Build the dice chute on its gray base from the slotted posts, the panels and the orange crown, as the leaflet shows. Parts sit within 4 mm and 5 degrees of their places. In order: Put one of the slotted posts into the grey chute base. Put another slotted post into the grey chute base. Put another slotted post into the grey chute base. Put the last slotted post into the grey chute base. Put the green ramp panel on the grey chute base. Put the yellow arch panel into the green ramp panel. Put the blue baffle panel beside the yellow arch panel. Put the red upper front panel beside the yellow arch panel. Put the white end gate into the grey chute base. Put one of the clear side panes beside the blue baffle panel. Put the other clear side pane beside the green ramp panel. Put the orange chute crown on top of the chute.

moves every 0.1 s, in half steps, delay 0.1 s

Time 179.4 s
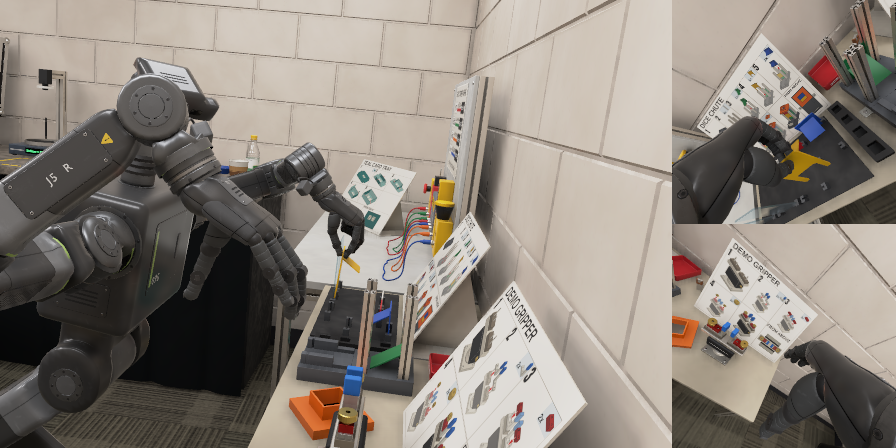C511 R480555415500600500599500490096t515488623i521606624m504606625r487607622l472604602e400556398 L515579582503599516401501512000t515461624i524447625m507447625r490457556l478458551e469552654

L520440406
L520440406
L521438407499500497500e555444410
L522438405e536428413
L520438406e527428409
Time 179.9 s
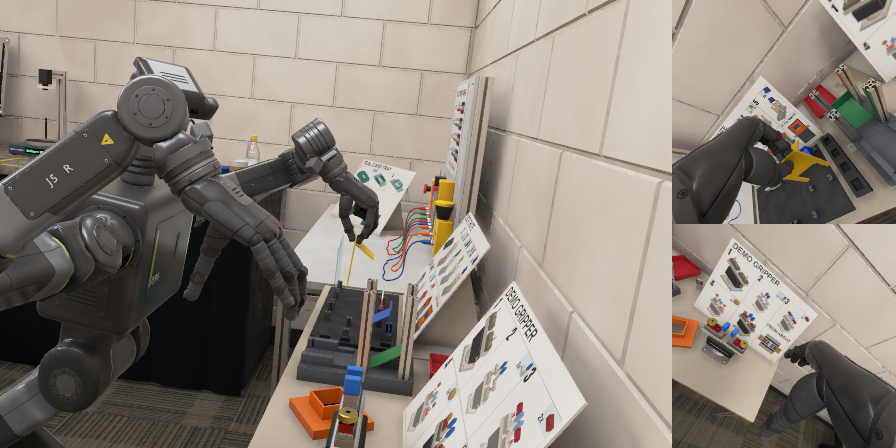C511 R480555415500600500599500490096t515488623i521606624m504606625r487607622l472604602e400556398 L520566561504599516401502512000t515461624i524447625m507447625r490457556l478458551e484538633

L520438406499500497500e524440406
L519440408e514442408
L522440411e503438409
L518444419499502497500e499448412
L515456426
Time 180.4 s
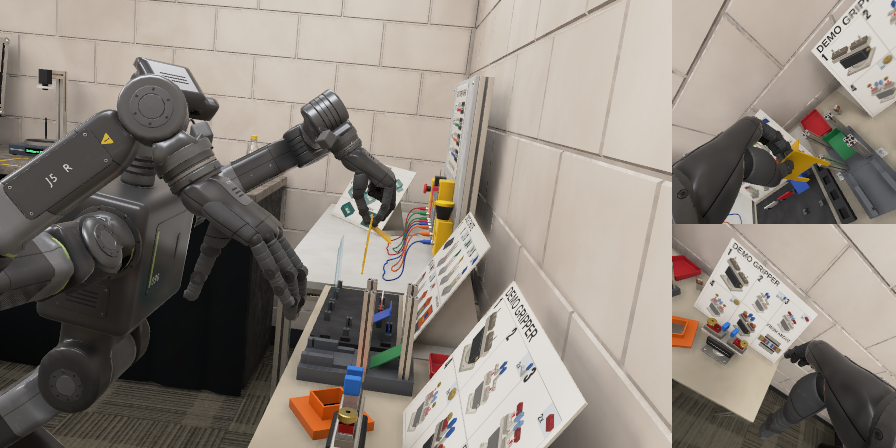C511 R480555415500600500599500490096t515488623i521606624m504606625r487607622l472604602e399556398 L525551538505599516401503512000t515460624i524447625m507447625r490457556l478458551e487523610

L511482441499500497500
L509504456
L506526476
L504532491i499503499m499506497
L500526500
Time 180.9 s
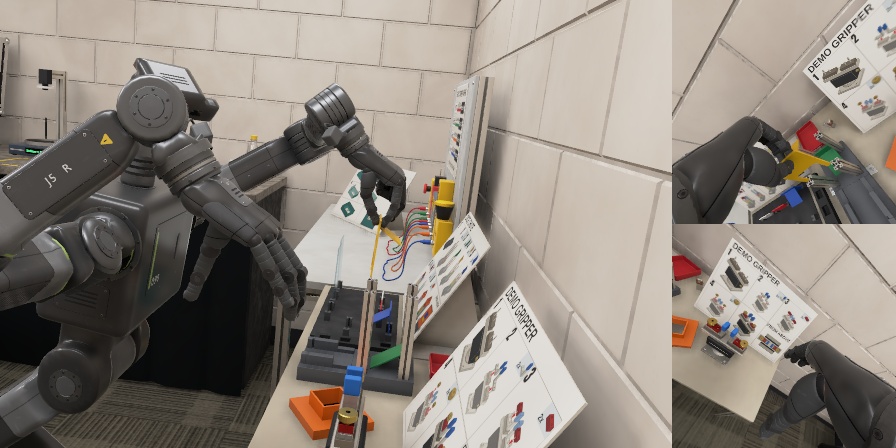C511 R480555415500600500599500490096t515488623i521606624m504606625r487607622l472604602e399556398 L527553528506599516401504512000t515460624i524446625m507447625r490457556l478458551e489523600

L498518504
L497508503
hold
L497500501
L499500502
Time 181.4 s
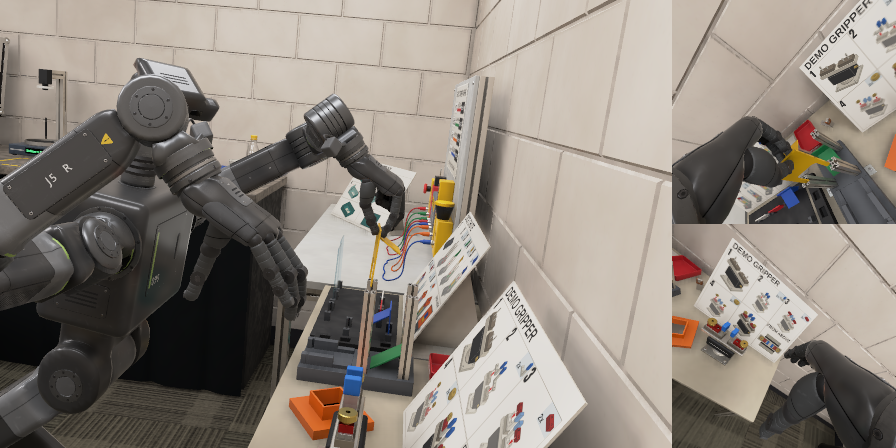C511 R480555415500600500599500490096t515488623i521606624m504606625r487607622l472604602e399556398 L527556528506599515401504512000t515460624i523446625m506447625r490457556l478458551e489525601

hold
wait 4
L496496505
hold
hold
hold
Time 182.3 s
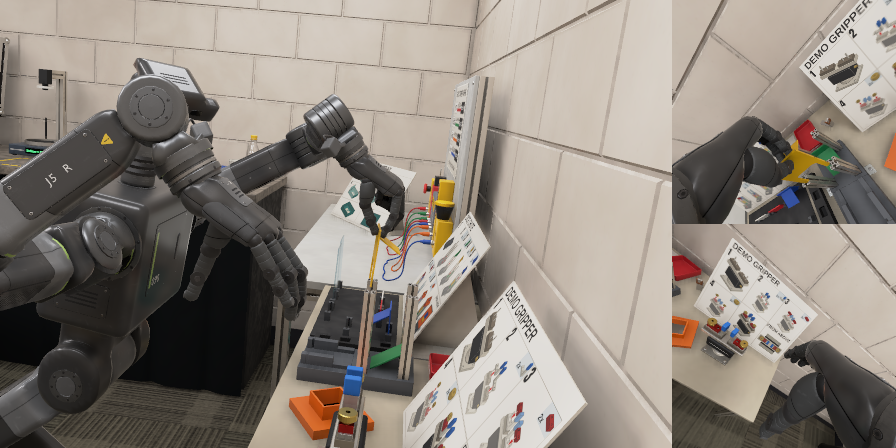C511 R480555415500600500599500490096t515488623i521606624m504606625r487607622l472604602e399556398 L527555528506599515401504512000t515460624i523446625m506447625r490457556l478458551e489525601

L497500503500506496500
L493502501501510494500
L492504503501514492500
L492504503501514492500
L495502502
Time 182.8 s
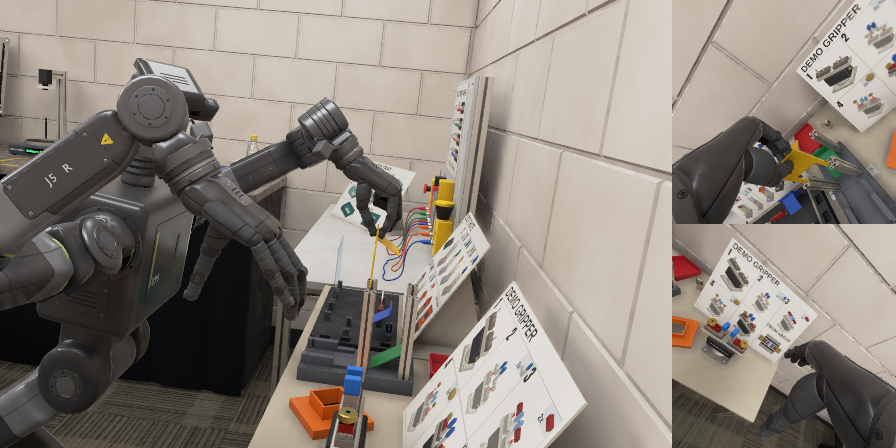C511 R480555415500600500599500490096t515488623i521606624m504606625r487607622l472604602e399556398 L526556528512598516402509520000t515460624i523446625m506447625r490457556l478458551e489525604

L497502501
hold
hold
hold
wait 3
L497500503
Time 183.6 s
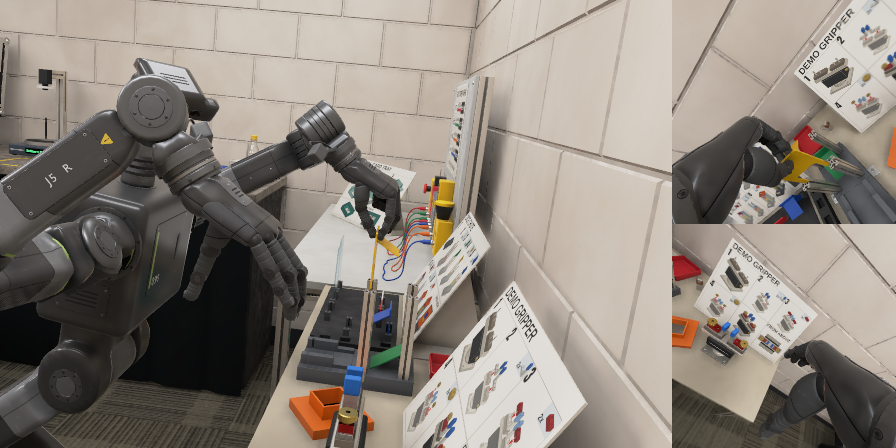C511 R480555415500600500599500490096t515488623i521606624m504606625r487607622l472604602e399556398 L526557528513598515403509522000t515460624i523446625m506447625r490457556l478458551e490526604

L497502503
L497504501t500490497i500503499
L499506502
L499506502
L498504504e498496499
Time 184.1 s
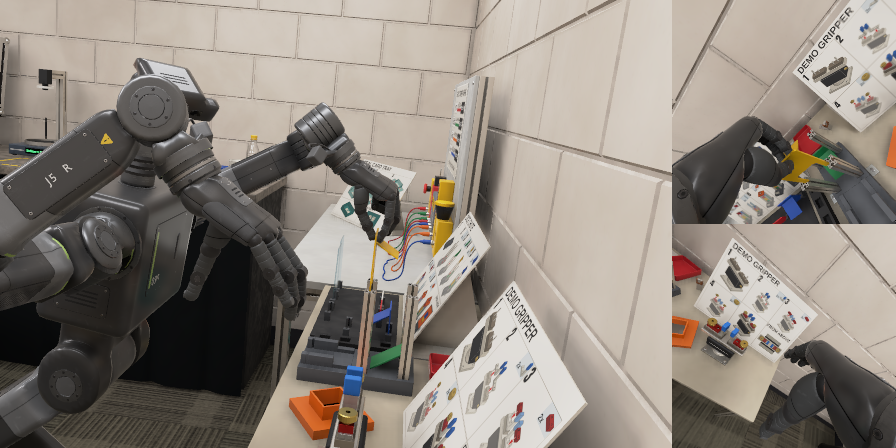C511 R480555415500600500599500490096t515488623i521606624m504606625r487607622l472604602e399556398 L526558528513598516403509522000t515460624i524446625m506447625r490457556l478458551e490526604

hold
hold
hold
hold
L499508502
L499520502
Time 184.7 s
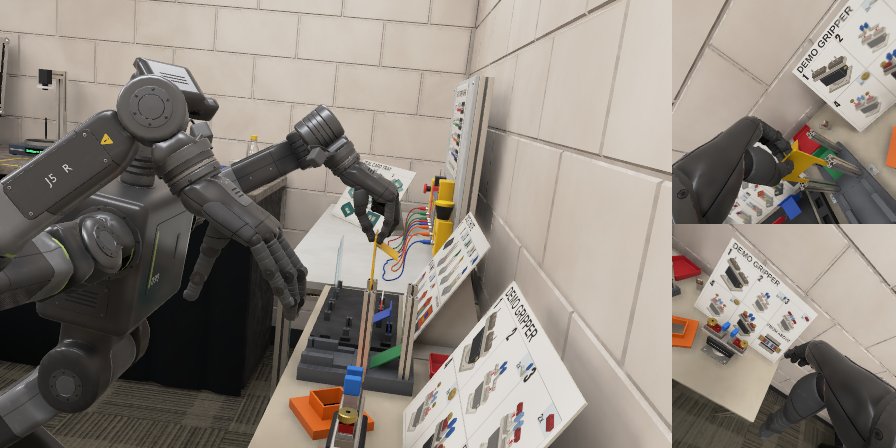C511 R480555415500600500599500490096t515488623i521606624m504606625r487607622l472604602e399556398 L526559528513598515403509522000t515460624i524446625m506447625r490457556l478458551e490526604

L499540502
L498554504
L498566504
L498570504
L499572502e512526503
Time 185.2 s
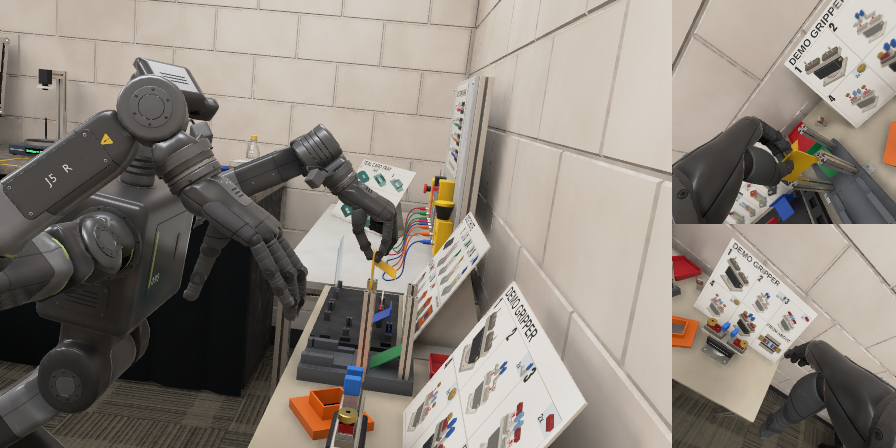C511 R480555415500600500599500490096t515488623i521606624m504606625r487607622l472604602e399556398 L526573528513598515403509522000t515460624i524446625m506447625r490457556l478458551e493532606

L497572501
L497570501
L497568503
L498566504498502499500
L498556504
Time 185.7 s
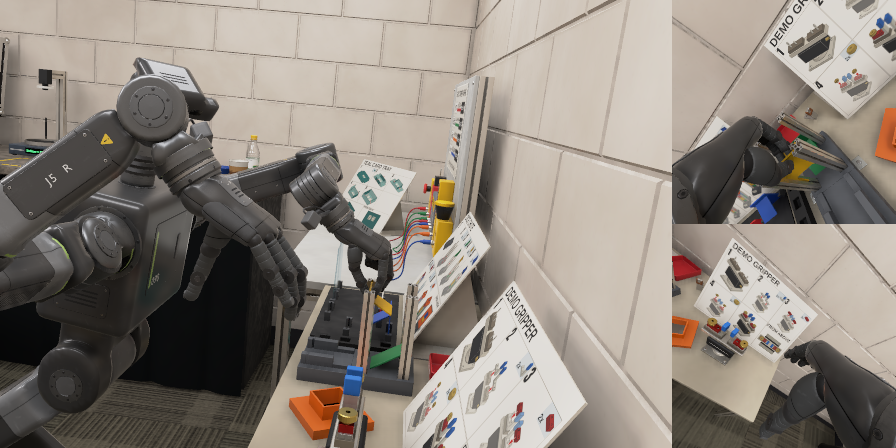C511 R480555415500600500599500490096t515488623i521606624m504606625r487607622l472604602e399556398 L526591528513598515403510522000t515460624i524446625m506447625r490457556l478458551e496540606

L499538502
L499522502
L497510501
L497504501t500493497i499503499m500505497
Lt500498499i500501500m500502499
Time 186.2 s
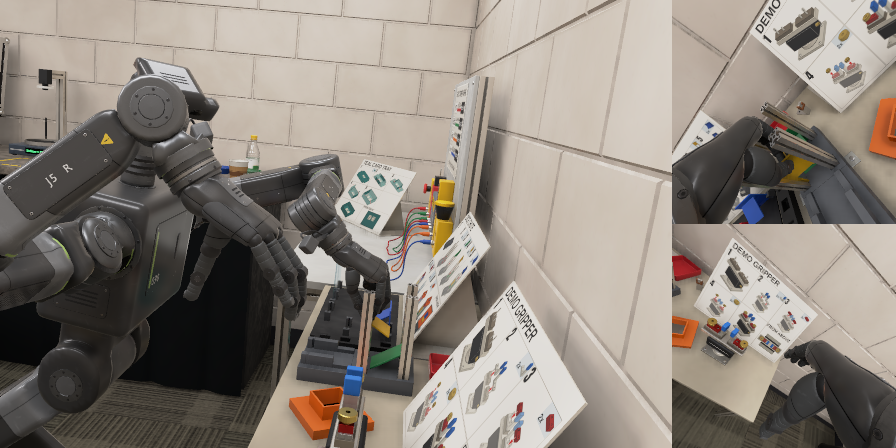C511 R480555415500600500599500490096t515488623i521606624m504606625r487607622l472604602e399556398 L526597528513598515403510522000t515460624i524446625m506447625r490457556l478458551e497544606

Lt500501500i500499500m500499500
Lt500501500i500498500m500498500
Lt500502500i500498500m500498500
Lt500502500i500497500m500498500
Lt500505500i500495500m500494500r500501501l500501501
Lr500501502l501503503
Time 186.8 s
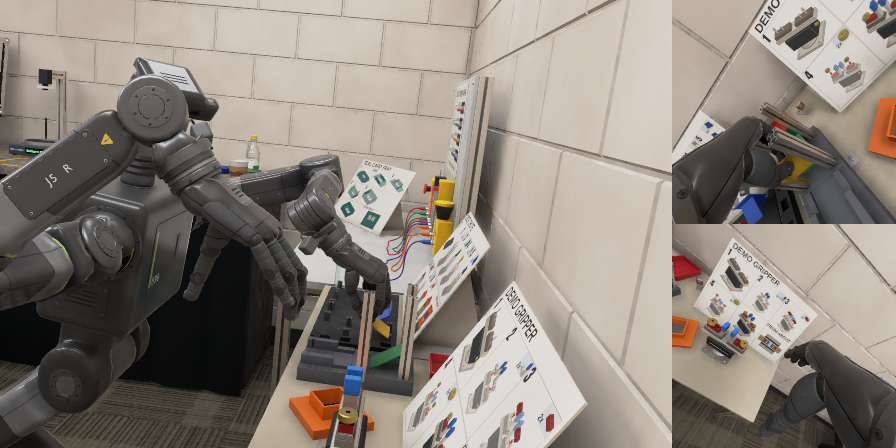C511 R480555415500600500599500490096t515488623i521606624m504606625r487607622l472604602e399556398 L526597528513598515403510522005t515463624i524443626m506444625r490457556l478458551e497544606

Lr500502506l500501504
Lm500498500r500501504l500501503
Lr500501507l500500506
Lr500501505
Lr500501503
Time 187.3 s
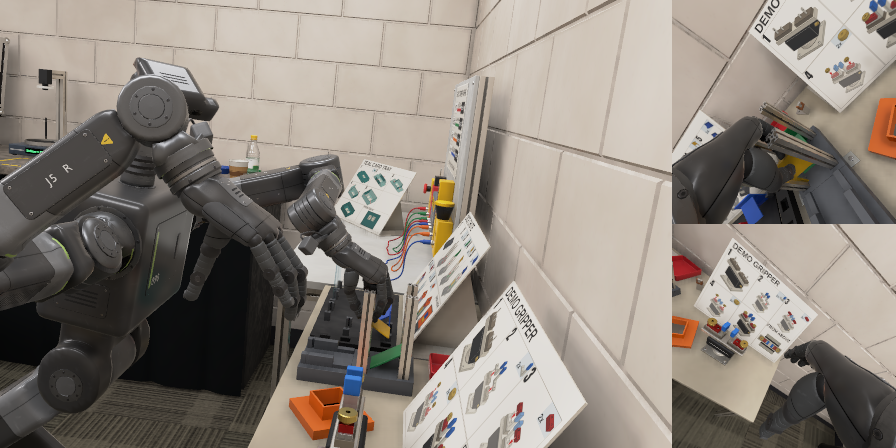C511 R480555415500600500599500490096t515488623i521606624m504606625r487607622l472604602e399556398 L526597528513598515403510522013t515467624i524439626m507439625r490459563l478461557e497544606

Lr500500502
Lr500500501
hold
L498492504t500504501i500497500m500497501
L498480504
L499458502m500498500e494474499
L499432502t500501500e487460501
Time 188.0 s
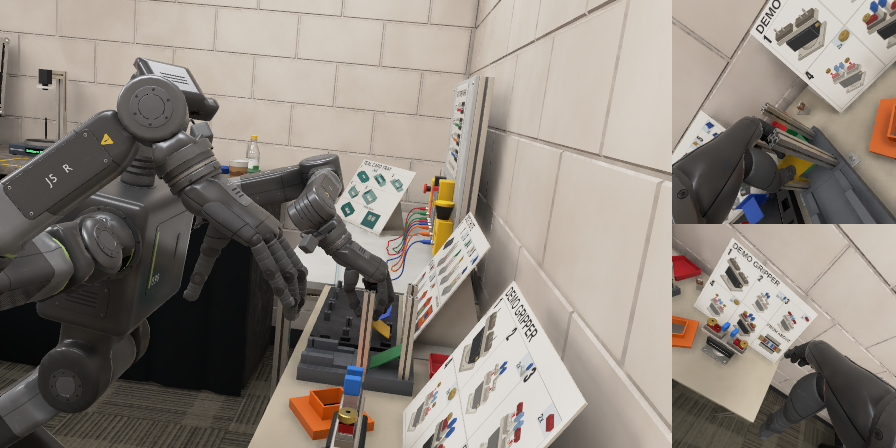C511 R480555415500600500599500490096t515488623i521606624m504606625r487607622l472604602e399556398 L526593528513598515403510522019t515470625i524436626m507436626r490460566l478461559e496542606

L499414502
L498408505
L502420516499498502500
L509438530497498503500
L517470551496498505500
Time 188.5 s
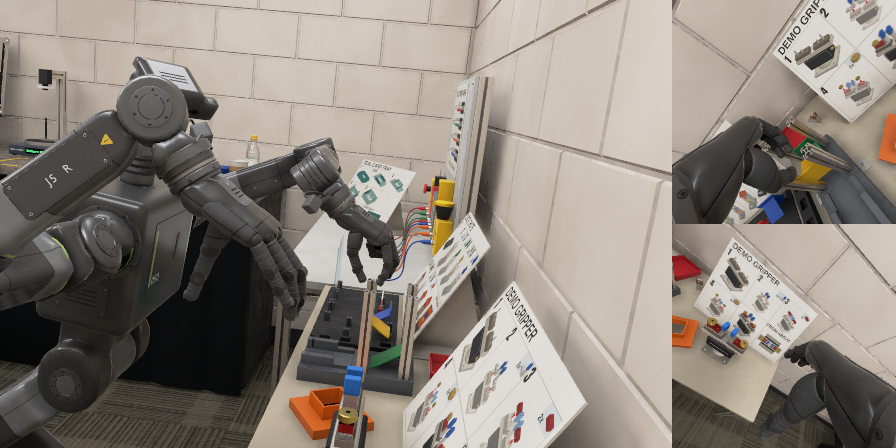C511 R480555415500600500599500490096t515488623i521606624m504606625r487607622l472604602e399556398 L526575529513598514403509522020t515471625i524436626m507436625r490460566l478461559e493534609

L523502571494496504500e484512565
L528528591493496506500
L531540599491496505500
L532546601490494507500
L532548601490494507500
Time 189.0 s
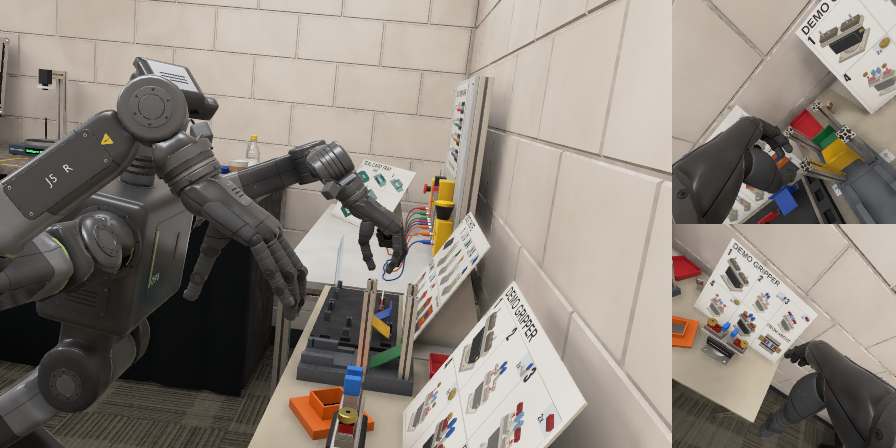C511 R480555415500600500599500490096t515488623i521606624m504606625r487607622l472604602e399556398 L533579548508599509402506518020t515471625i524436626m507436625r490460566l478461559e488542629

L531548603492494508500e459542583
L533546604493496506500
L532548597493496506500
L529554589493496506500
L523558571494496504500
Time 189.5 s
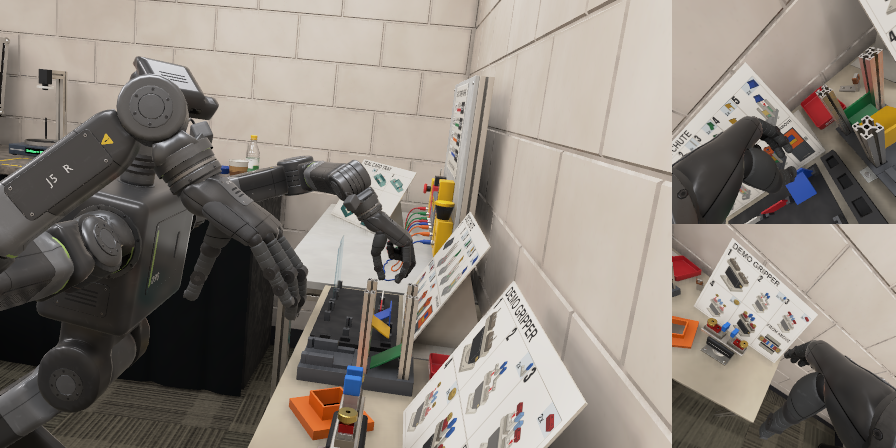C511 R480555415500600500599500490096t515488623i521606624m504606625r487607622l472604602e400557398 L541593574501600502401501514020t515471625i524436626m507436625r490460566l478461559e478552646

L515558546495496502500
L507552525
L500536509
L498522504
hold
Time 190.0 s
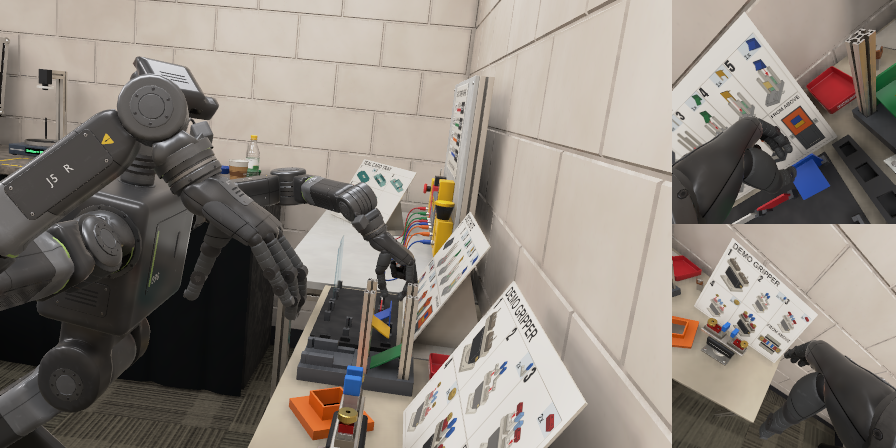C511 R480555415500600500599500490096t515488623i521606624m504606625r487607622l472604602e400557398 L544604580500600500401500512020t515471625i524436626m507436625r490460566l478461559e475558650

L499502502
hold
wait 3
L498500499
hold
hold
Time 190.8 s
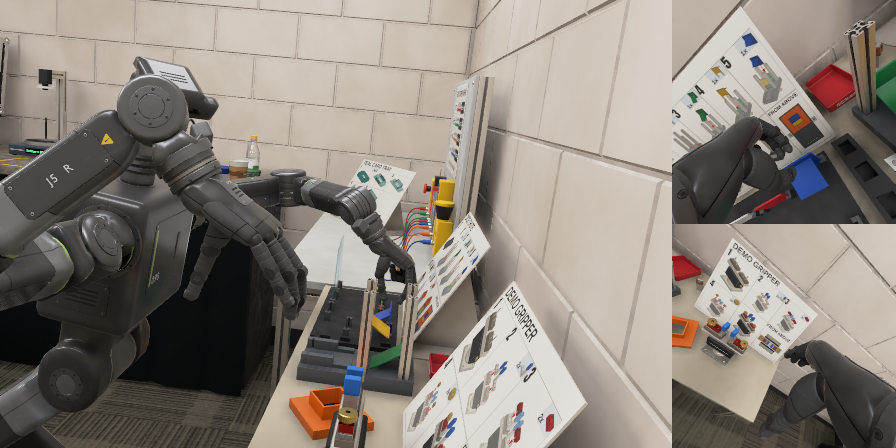C511 R480555415500600500599500490096t515488623i521606624m504606625r487607622l472604602e400557398 L544605580500600500401500512020t515471625i524436626m507436625r490460566l478461559e475559650

hold
L499504502
L502510501t500496500i500504500m500503500
L502520501t500496499i499502499m500502499
L502524501t500491498i499504499m500504499r500500498l501500499e503504497
L501522503t500499500i500501500m499500500r499500500l501500500e499502502
